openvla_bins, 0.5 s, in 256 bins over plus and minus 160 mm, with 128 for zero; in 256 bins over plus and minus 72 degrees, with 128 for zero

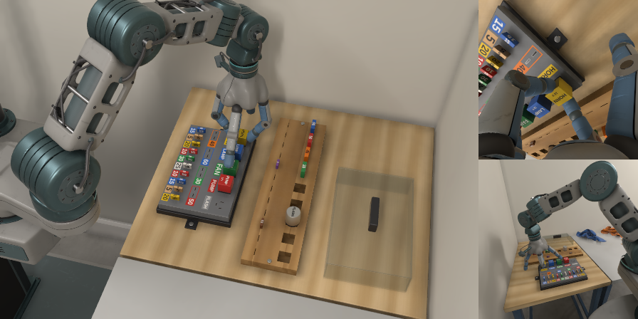R 3 -59 1350, -3 77 64, 97 18 -16, 20, tips 0 -18 155, 97 0 156, 0 21 157, -106 0 152. Base. Camera 1833, 1 -66 -75

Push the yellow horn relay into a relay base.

128 122 121 128 128 128 44 128 98 147 128 128 128 128 172 163 131 128 129 128 128 128
